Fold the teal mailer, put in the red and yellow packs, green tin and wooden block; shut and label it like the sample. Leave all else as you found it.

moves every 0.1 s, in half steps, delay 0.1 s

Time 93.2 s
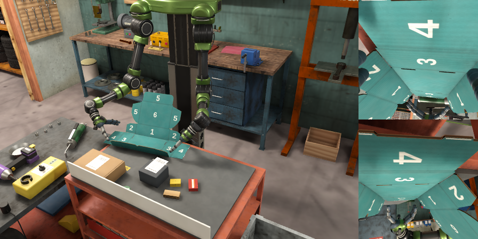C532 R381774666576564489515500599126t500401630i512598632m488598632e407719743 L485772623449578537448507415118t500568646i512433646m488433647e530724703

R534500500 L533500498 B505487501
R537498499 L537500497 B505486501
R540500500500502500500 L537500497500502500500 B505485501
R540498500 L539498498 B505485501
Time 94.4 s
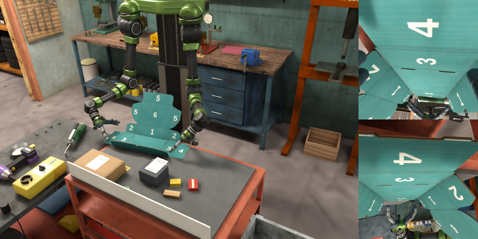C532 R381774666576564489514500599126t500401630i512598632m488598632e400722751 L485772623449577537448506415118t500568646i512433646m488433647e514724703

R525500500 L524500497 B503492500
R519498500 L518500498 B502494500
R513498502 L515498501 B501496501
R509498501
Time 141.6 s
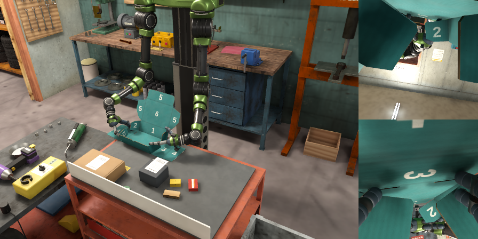C532 R400779670570565469547492588086t500448645i512550647m488551647e428713758 L457763632419510558442506419126t500585640i512418643m488422645e525712687

Ri500506500 Lt500480508i500515506m500511504
Lt500475509i500520507m500516505
Ri500507499 Li500517506
L498512501501500497500t500494502i500511504m500504501
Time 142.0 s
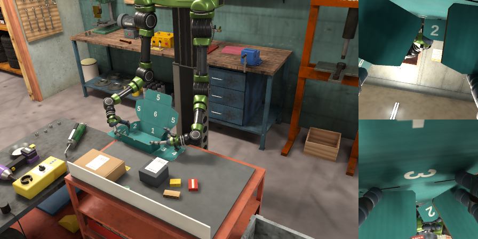C532 R400779670570565469547492588086t500448645i512550647m488551647e429713758 L458763632419510558443508419117t500565649i512426646m488434649e525712686

Rt500495500 Lt500504499i500504502m500497499
Ri500505500 Lt500509497i500501500m500493498
Lt500510497i500499500m500493498
Lt500509497i500499499m500494498
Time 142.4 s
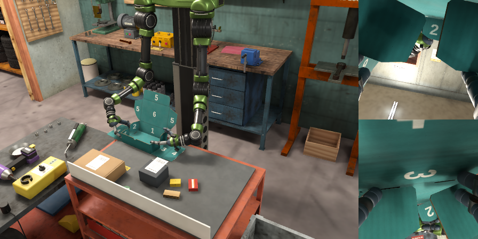C532 R400779670569565469547493588087t500448645i512553646m488551647e429713758 L458763632419509558442510419116t500564649i512429647m488433649e525712686

L496512501t500508498i500499500m500496499
Ri500504500 Lt500507498m500497499
Ri500504501 Lt500506498i500500501m500497499
Lt500502499i500504501m500501500
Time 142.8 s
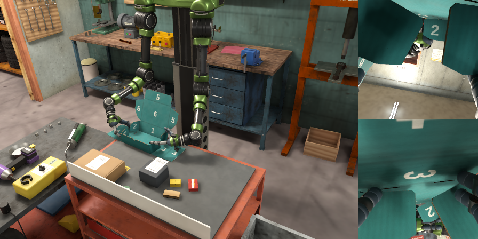C532 R400779670569565469547492588087t500448645i512552646m488551647e429713758 L458763632419509558442508419126t500570648i512425646m488428647e525712686

L498512501t500497500i500508502m500505501
Rt500495500i500503500 L500512500501502496500t500492501i500512503m500509502
Lt500484503i500517505m500514503
Ri500503500 L497512499t500476503i500523506m500520504
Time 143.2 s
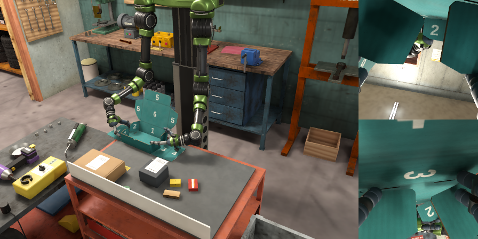C532 R400779670570565469546492588087t500448645i512552647m488551647e429713758 L458763632419510558442509419117t500564648i512428646m488433648e525712686

L497512499499500498500t500475501i500526504m500521502
L496512501t500480500i500522503m500516501
Lt500485498i500518500m500513499
Rt500494500i500502500 L497510503497500499500t500493497i500510498m500507498
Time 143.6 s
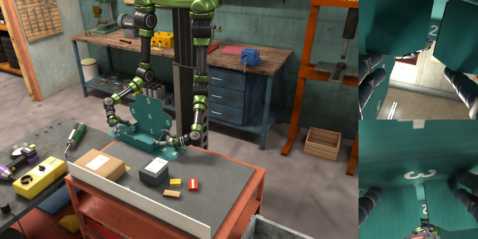C532 R400779670569565469546492588087t500448646i512553647m488551647e429713758 L457764631420510559442511419070t500539650i512450651m488455651e525712685

Lt500504498i500505498m500499498
Ri500502500 Lt500512498i500499498m500492498
Ri500502500 L497510499498500501500t500514500i500498499m500490499
Lt500509499i500502499m500497499
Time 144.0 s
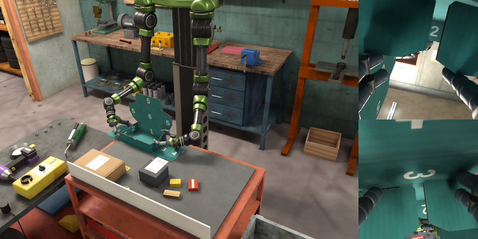C532 R400779670569565469547492588087t500447646i512552647m488551647e429713758 L457764631420510559442512419069t500539648i512451649m488455649e525712685

Ri500502500 L497512499499500498500t500513498i500497498m500494498
Lt500511498i500499498m500498498
Lt500515498i500495498m500494499
Lt500511498i500498499m500499499
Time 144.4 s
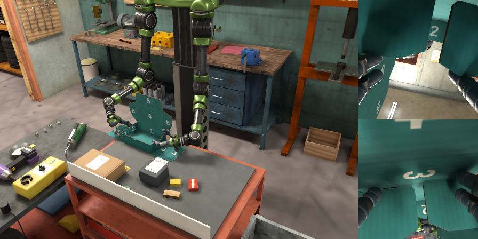C532 R400779670569565469547492588087t500447646i512552647m488551647e429713758 L457764631420510559442511419079t500546646i512450647m488450647e525712685

Rt500495499 L496514499501500497500t500512498i500498499
Ri500502500 Lt500506499i500501500
L496516499503500497500t500499500i500502500m500501500
L496518499t500490500i500508501m500506501
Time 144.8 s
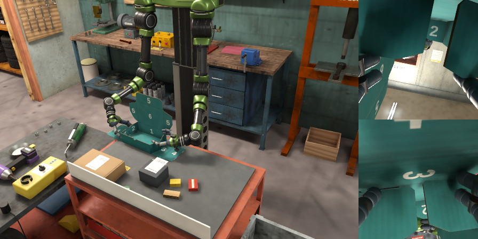C532 R400779670569565469547492588087t500447645i512552646m488551647e429713758 L457764631420510559442511419084t500550645i512449646m488449646e525712685

Lt500481499i500515500m500514500
Lt500474495i500524498m500522498
L496516499t500476494i500527497m500523497
Rt500496500i500501501 L496516501499500498500t500490498i500521499m500513499
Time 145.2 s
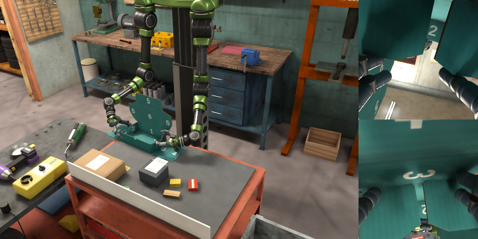C532 R400779670569565469546492588087t500447645i512552646m488551647e429713758 L457764631420509559442513419051t500528643i512455646m488465646e525712684

L497516499t500505502i500511500m500500501
Lt500514504i500506500m500492501
Lt500516504i500503500m500490501
Lt500517503i500502500m500492500
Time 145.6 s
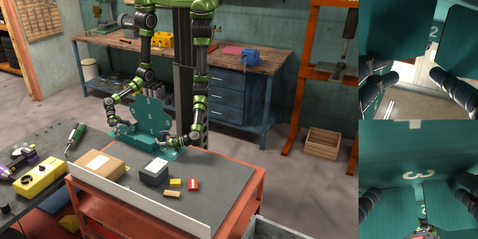C532 R400779670569565469546492588088t500446645i512551647m488551647e429713758 L457764631420509559443514419041t500522642i512460646m488469646e525712684

Lt500517502i500501500m500493500
Lt500517502i500500501
Rt500498500 Li500499500m500496500
Ri500503500 Lt500516502
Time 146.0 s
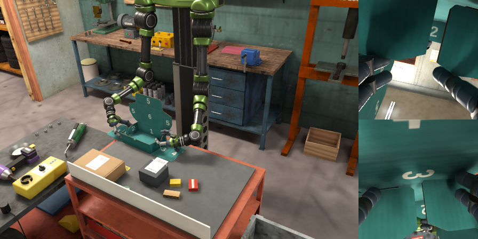C532 R400779670569565469546492588088t500446645i512551647m488551647e429713758 L457764631419510558443513419048t500526643i512460647m488461646e525712685

L495518497t500516502i500499500m500498501
R503514501
R503504501502500499500t500499500 Lt500516502i500499500
R499492504500498500500t500501500i500501500 Lt500516502
R491478511500496500500t500509500i500494500m500495500
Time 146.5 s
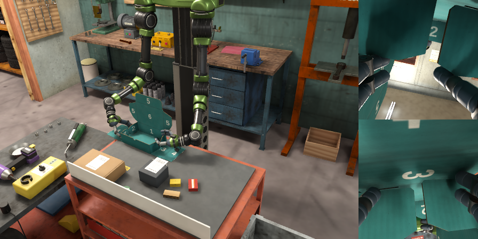C532 R400779670569565469547492588088t500446645i512551647m488551647e429713758 L457764631419510558443512419051t500527643i512459647m488459647e525712685

R479466521501494502500t500520500i500485500m500487500
R465466536501490502500t500530496i500476498m500478498 Lm500499500
R457472549503486501500t500501500i500499500m500500499 Li500497500
R449480556503484501500t500497500i500499500m500499500
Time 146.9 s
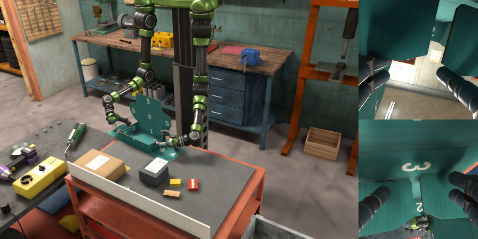C532 R398775673570566471544492589060t500463645i512539647m488541647e430713759 L457764630419510558443513419054t500530644i512461646m488459647e525712685

R445484557503482501500t500489501i500506500m500505500 Lt500512501
R445488559503482501500i500502500m500501500
R445490559503482501500t500500501i500499500m500498500
R447494559503482501500t500501500i500499500
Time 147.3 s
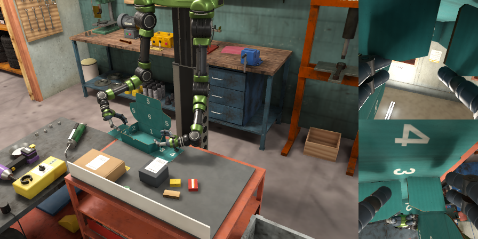C532 R390772683571567478536492593064t500459645i512540646m488541646e426713758 L457764630419510558443513419055t500532645i512462646m488458647e525712684

R449502558503482501500t500504500i500496500m500495500
R451508556503480501500t500506500i500496500
R450516554503482501500t500501500i500499500m500499500
R453524551503482501500t500503500i500498500m500498500
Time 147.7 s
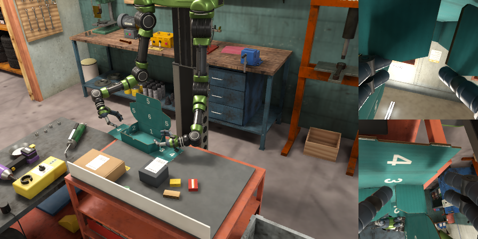C532 R382771692573567486527491596059t500462645i512538647m488537647e420712757 L457764630419510558443513419056t500533645i512462646m488458647e525712684

R458536545503484501500t500513497i500489498m500489498
R469556535503488501500t500501500i500499500m500499500
R481572521503492501500t500510498i500492499m500492499
R496580508t500495501i500502501m500502501
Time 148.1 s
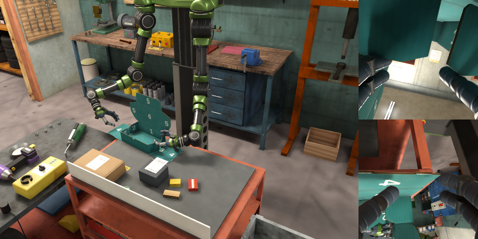C532 R375776700573568493518490598044t500470644i512531646m488531646e411709755 L457764630419510558443513419057t500533645i512462646m488458647e525712684

R511576494t500497501
R527554481
R534532475i500502500
R529514480m500501500
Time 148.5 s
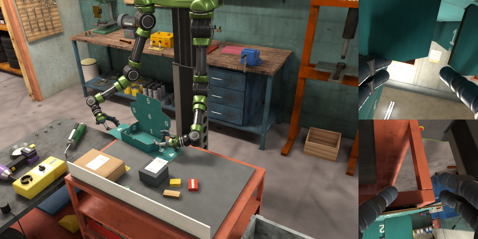C532 R375788700573568495516490598049t500466645i512532647m488532647e406707752 L457764630419510558443513419057t500534645i512462646m488458647e525712684

R517504488
hold
hold
hold
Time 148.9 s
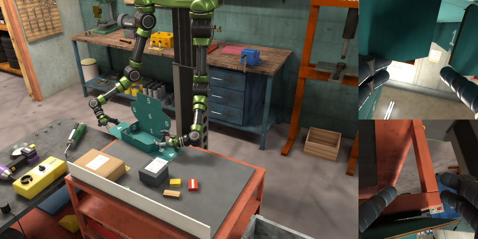C532 R379790698573568495517490598051t500466646i512534646m488533647e408708752 L457764630419510558443513419058t500534645i512462646m488458647e525712684

Rt500499500
hold
R501500497
R501502496
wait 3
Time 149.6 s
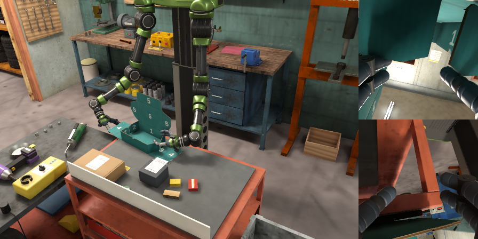C532 R379790697573568495517490598051t500465646i512534646m488533647e408708751 L457764630419510558443513419058t500534645i512462646m488458647e525712684

L497518509
R502496499 L494518513
R506474498503506497500 L490518516t500510501i500495501m500499500
R510450497509512495500 L488518516t500508501i500497501m500501500
R513430494512516492500 L488518516t500512501i500493501m500497500
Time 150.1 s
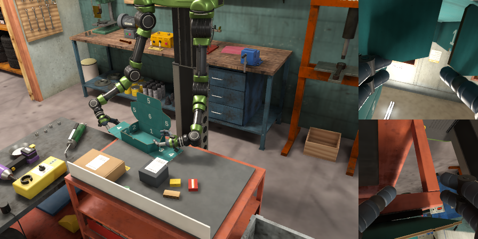C532 R379789697573568494517489598051t500465646i512534646m488533647e408708752 L456764630419510558443513419057t500534645i512462646m488458647e525712685

R515422493514520491500 L488518514t500511501i500496501m500501500
R515420493514520491500 L490518514t500518500i500490500m500496500
R515420493514520491500 L490520514t500520500i500489500
R515420493514520491500 Lt500522500i500488500
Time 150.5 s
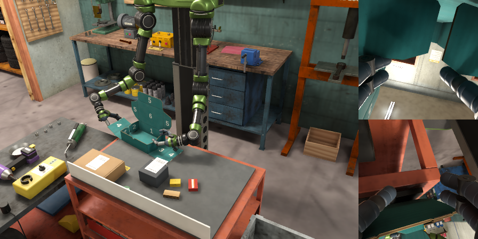C532 R381778697575565492526482595051t500465646i512534646m488533647e416711755 L455764632419510558443513419059t500535645i512461647m488457647e525712686

R513424494513518489500 L494520506t500523499i500490499
R511444494510514493500 Lt500524499i500493499
Lt500521498
Li500502500
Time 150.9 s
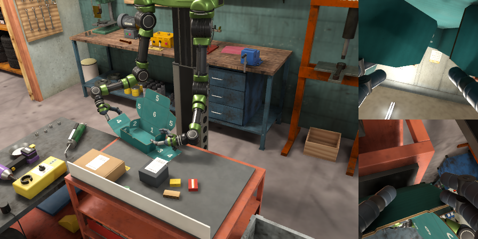C532 R383765696577563488535474590051t500465646i512534646m488533647e421712758 L454764633420510559443513419079t500547646i512446646m488454647e525712687

Lt500499500i500505501m500503500
Rm500501500 Lt500485499i500513501m500509499
Lt500473497i500522501m500517498
Lt500471494i500527500m500520497
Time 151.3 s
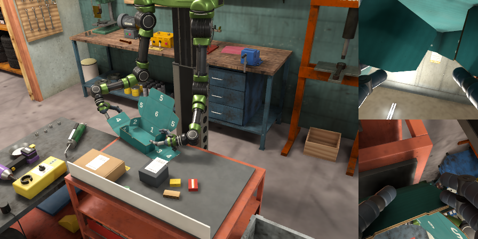C532 R384764696577562488536473589051t500465646i512534646m488533646e422712758 L454764633420510559443512419080t500547646i512444645m488457647e525712687

Lt500486498m500510499
Lt500503501i500516500m500498501
Lt500517504i500508501m500489502
Lt500523503i500498502m500482502
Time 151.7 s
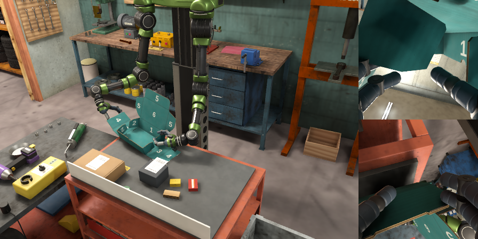C532 R384764696577562488536473589052t500465646i512534646m488534646e422712758 L454765633420510559443517420043t500524643i512457646m488472645e524712686

hold
Li500500501m500491500
Lt500506500i500505501
Lt500505500i500509501
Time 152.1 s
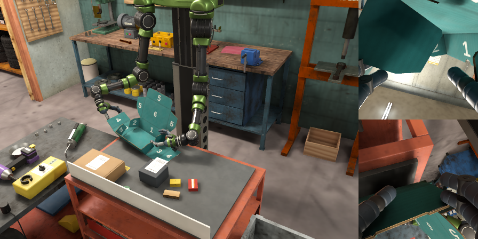C532 R384764695577562488536473589052t500465646i512534646m488534646e422712758 L454765633420511559443517420077t500545646i512447646m488455647e524712686

Li500512501
Li500513501
R500502500 Li500515501
R497514503498498501500m500500501 Li500516501
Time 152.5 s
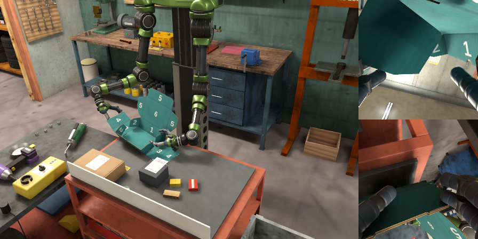C532 R384764696577562488536473589052t500465646i512534646m488534646e422712758 L454765633420510559443516420080t500548646i512447646m488454647e524712686

R495530506495498504500 Li500517501
R492544507493496504500 L499504503t500502499i500517500
R492552509494496506500 L499496503i500516500
R490554509494496506500 L498488501492502502500i500515500
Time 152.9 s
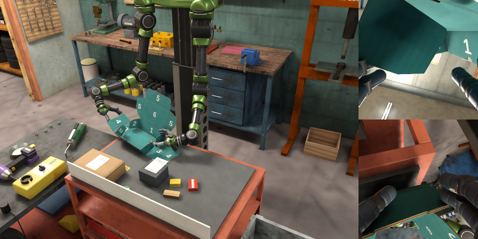C532 R383769696577563488535475590052t500465646i512534646m488534647e421712758 L454765633420511559443517420078t500549645i512453646m488454647e524712687

R490554509492496507500m500500499 L498480501489502499500t500499500
R490552509492496507500 L501474502489504497500t500498500
R493550511492496507500t500501500 L503468503488504495500i500502500
R495538510 L503466503487506494500i500493501
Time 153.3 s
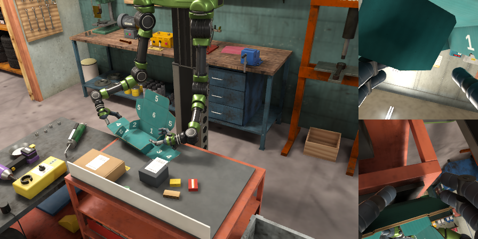C532 R381777698575565487533480592051t500465646i512534646m488534647e419712757 L453762633421514560442514420072t500548645i512465646m488454647e525713689

R498524507 L501468502489506491500t500497500i500492500m500502500
R499510504499500503500 L487476506479512481500i500492500
L473484509469518470500t500497501i500498500
L460490513456524460500t500497501i500502500
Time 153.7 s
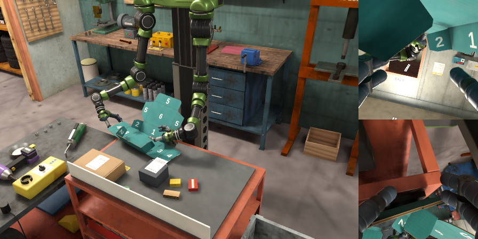C532 R380781698574566486533482593051t500466646i512534646m488534646e418711757 L452758633425525561439511421072t500546645i512458647m488455647e525713692

L452492515448528456500t500492500i500508500m500505500
L450494516441532454500t500495500i500503500
L449494518437534455500t500495500i500503500m500505500
L453504517440532456500t500498500i500502500m500501500
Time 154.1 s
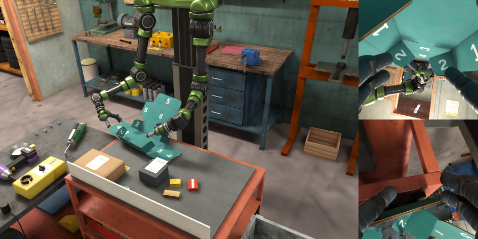C532 R380782699574566486533482593051t500466646i512534646m488534646e418711757 L445757636445558560429506429062t500540645i512462647m488459647e524713693

L455520518447530460500t500494499i500505499m500504499
L464544518462520466500t500499500i500500499m500503500
L470568518474512472500i500499500m500502500
L478582517487504479500
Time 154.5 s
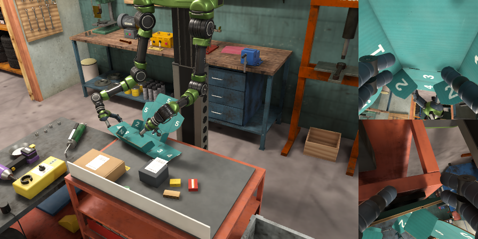C532 R380782699574566486533482593051t500466646i512534646m488534646e418711757 L439762638469583547420505440056t500536645i512465646m488463646e521713693

L484586516493500485500
L490576509499496490500t500501500
L495562506501494496500
L499548504
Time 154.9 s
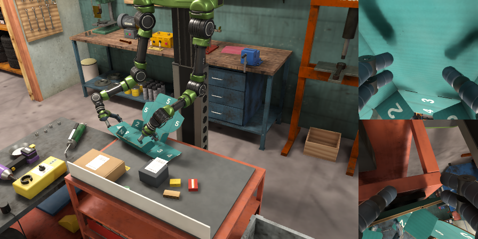C532 R380782699574566486533482593051t500466646i512534646m488534646e418711757 L436775640477587544421509440058t500538646i512463647m488463647e519713692

L500538506
L502526506
L504522507
Rt500499500 L506520506503500497500t500504501
